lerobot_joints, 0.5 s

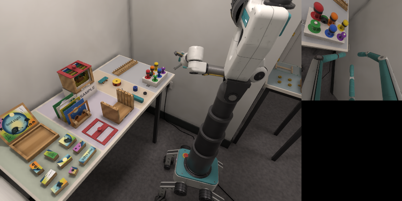R joints -32 10 -18 135 -49 -96 138, 262 -383 953, 27 -69 -67, -65 -65 40, 46, tips 0 -30 200, 26 14 200, -25 15 200. Torso joints 513. Base. Camera 216 709 1595, 16 -72 -68, -97 -25 4
{"j1.pos": -32.1, "j2.pos": 10.2, "j3.pos": -17.8, "j4.pos": 134.6, "j5.pos": -49.2, "j6.pos": -96.4, "j7.pos": 138.3, "grip.pos": 27, "thumb_x.pos": 0.0, "thumb_y.pos": -29.8, "thumb_z.pos": 199.7, "index_x.pos": 25.6, "index_y.pos": 14.5, "index_z.pos": 199.8, "middle_x.pos": -25.4, "middle_y.pos": 15.1, "middle_z.pos": 199.7, "t1.pos": 513.3, "forward.pos": 0.0, "left.pos": 0.0, "turn_left.pos": 0.0}

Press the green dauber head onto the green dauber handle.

{"j1.pos": -25.3, "j2.pos": 19.9, "j3.pos": -13.8, "j4.pos": 134.7, "j5.pos": -29.1, "j6.pos": -88.3, "j7.pos": 127.3, "grip.pos": 27, "thumb_x.pos": 0.0, "thumb_y.pos": -29.7, "thumb_z.pos": 199.6, "index_x.pos": 25.8, "index_y.pos": 14.6, "index_z.pos": 199.8, "middle_x.pos": -25.5, "middle_y.pos": 15.1, "middle_z.pos": 199.6, "t1.pos": 513.1, "forward.pos": -0.2, "left.pos": 0.1, "turn_left.pos": 0.0}
